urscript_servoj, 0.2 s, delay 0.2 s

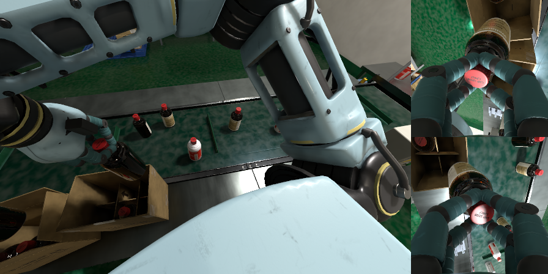R joints 127 -3 -91 95 -71 93 -65, 358 88 1225, 30 -12 -95, 89 -33 33, 0, tips 20 -4 130, 19 8 131, -19 6 131, -19 -6 131. L joints 145 62 -136 88 -59 115 -1, 391 404 1224, -36 -3 -93, 88 -35 -32, 0, tips 19 6 130, 19 -6 130, -19 -9 130, -19 5 131. Torso joints 795. Base. Head -30 56. Camera 117 -31 1483, 48 -28 -83, -50 -87 0
servoj([2.2147, -0.0447, -1.5939, 1.6497, -1.2340, 1.6230, -1.1260]) # right
rq_move(255) # right
set_thumb([0.020, -0.004, 0.130]) # right
set_index([0.019, 0.008, 0.131]) # right
set_middle([-0.019, 0.006, 0.131]) # right
set_ring([-0.019, -0.006, 0.131]) # right
servoj([2.5359, 1.0903, -2.3764, 1.5381, -1.0384, 2.0121, -0.0160]) # left
rq_move(255) # left
set_thumb([0.019, 0.006, 0.130]) # left
set_index([0.019, -0.006, 0.130]) # left
set_middle([-0.019, -0.009, 0.130]) # left
set_ring([-0.019, 0.005, 0.131]) # left
set_torso([0.795])
set_base([0.000, 0.000, 0.0000])
set_head([-0.5221, 0.9765])

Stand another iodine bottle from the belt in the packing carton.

servoj([2.2173, -0.0418, -1.5910, 1.6529, -1.2327, 1.6250, -1.1247]) # right
set_thumb([0.018, 0.009, 0.124]) # right
set_index([0.019, -0.011, 0.121]) # right
set_middle([-0.019, -0.013, 0.120]) # right
set_ring([-0.019, 0.013, 0.121]) # right
servoj([2.5376, 1.0878, -2.3749, 1.5375, -1.0353, 2.0155, -0.0138]) # left
set_thumb([0.018, -0.004, 0.126]) # left
set_index([0.019, 0.012, 0.121]) # left
set_middle([-0.019, 0.007, 0.122]) # left
set_ring([-0.019, -0.014, 0.120]) # left
set_base([0.002, 0.011, -0.0001])
set_head([-0.5206, 0.9765])
